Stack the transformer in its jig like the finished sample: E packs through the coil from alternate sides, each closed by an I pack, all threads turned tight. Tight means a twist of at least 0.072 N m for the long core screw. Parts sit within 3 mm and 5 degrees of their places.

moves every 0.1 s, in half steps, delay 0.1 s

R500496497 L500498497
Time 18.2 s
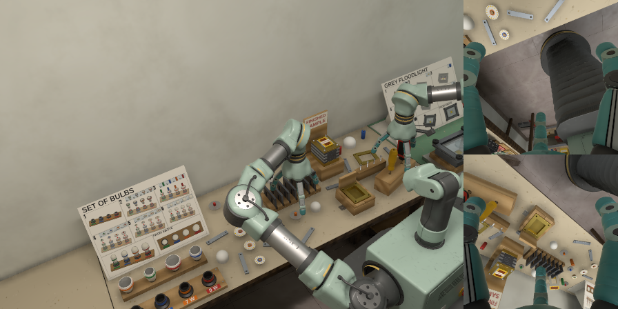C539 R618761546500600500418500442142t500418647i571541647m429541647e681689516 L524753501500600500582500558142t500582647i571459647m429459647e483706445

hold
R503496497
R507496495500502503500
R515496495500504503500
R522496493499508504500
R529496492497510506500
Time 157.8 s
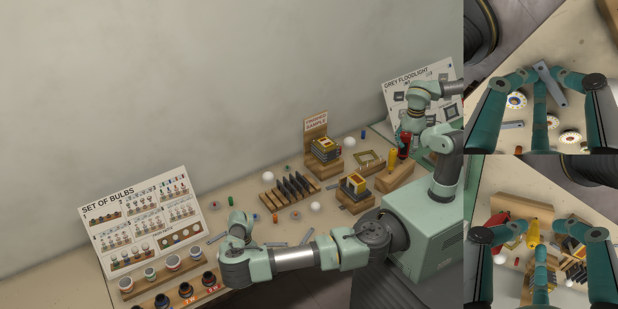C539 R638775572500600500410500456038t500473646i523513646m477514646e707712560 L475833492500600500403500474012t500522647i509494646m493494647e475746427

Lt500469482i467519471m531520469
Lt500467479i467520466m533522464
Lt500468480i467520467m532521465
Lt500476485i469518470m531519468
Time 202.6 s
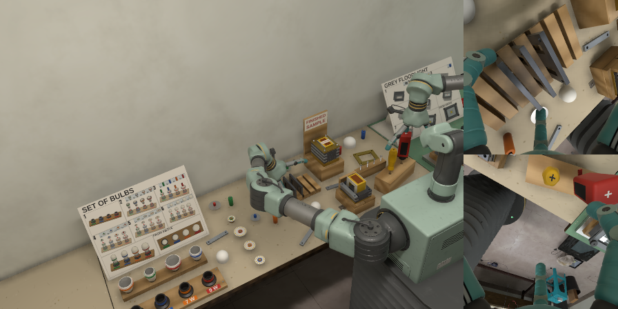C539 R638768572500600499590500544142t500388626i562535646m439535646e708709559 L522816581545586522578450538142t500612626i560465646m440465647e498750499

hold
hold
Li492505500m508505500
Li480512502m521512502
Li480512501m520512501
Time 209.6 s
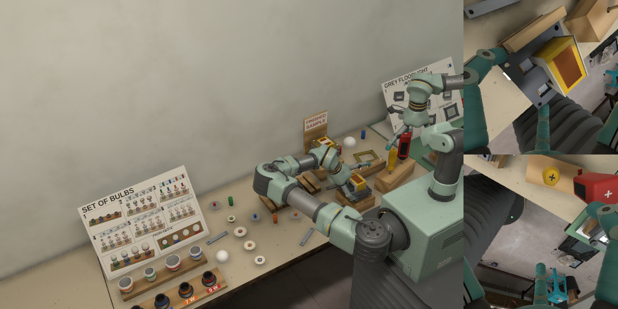C539 R638768572500600499590500544142t500388626i562535646m439535646e708709559 L581808560545587521577450539136t500612626i554476648m447476648e502739504

hold
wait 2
Li510494500m489493500
Li512493499m486492498
Li515492497m483490496
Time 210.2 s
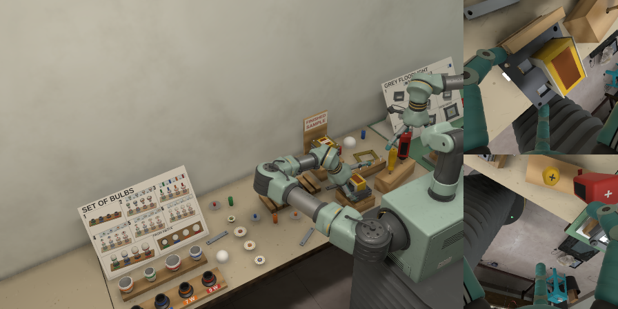C539 R638768572500600499590500544142t500388626i562535646m439535646e708709559 L581808560545587521577450539141t500612626i557474648m444473649e502739504

Li509493498m489493497
Li500496500m500496500
Li495497501m505499501
Lm507500501
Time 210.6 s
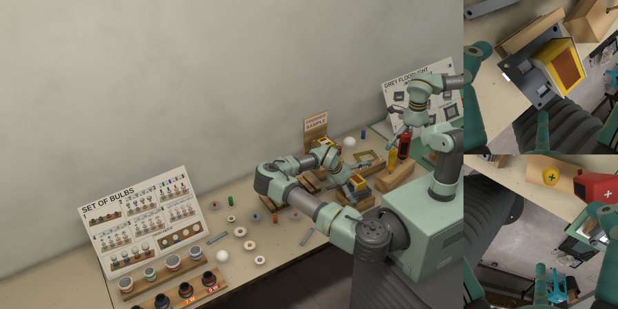C539 R638768572500600499590500544142t500388626i562535646m439535646e708709559 L581808560545587521577450539142t500612626i566466647m433465646e502739504

Li496499500
hold
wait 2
L490498488
L483498474501502501500
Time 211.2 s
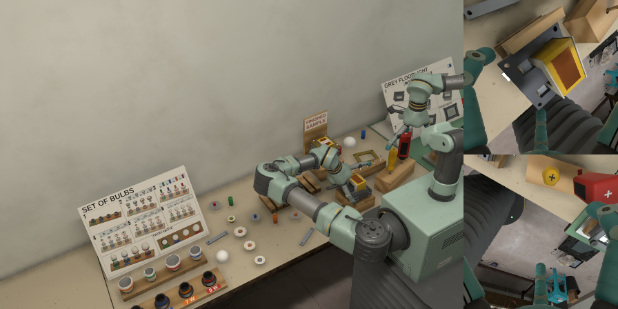C539 R638768572500600499590500544142t500388626i562535646m439535646e708709559 L581808560545587521577450539142t500612626i561465647m438465646e502739504

L496498445
L518498421
L539496413
L547496421e501492501
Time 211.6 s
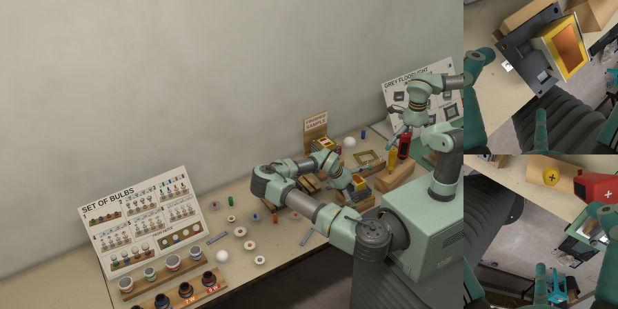C539 R638768572500600499590500544142t500388626i562535646m439535646e708709559 L583808550545587522578450538142t500612626i561465647m438465646e499738501

L549496452e513494515
L547498481e525498526
L538498503e527502527
L527498511e521504522
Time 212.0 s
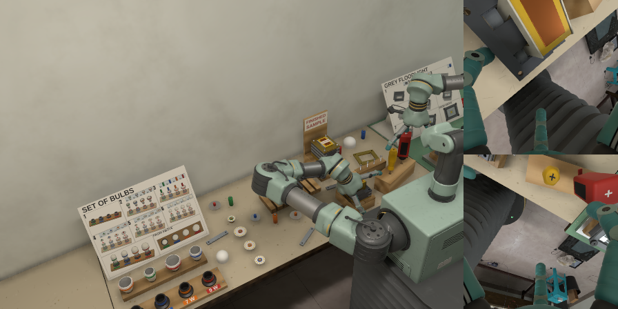C539 R638768572500600499590500544142t500388626i562535646m439535646e707709559 L589808546545587522578450538142t500612626i562464647m438465646e502737504

L517498511i499502500e518504516
L512498508501500499500i499503500
L506498503
Li500503501
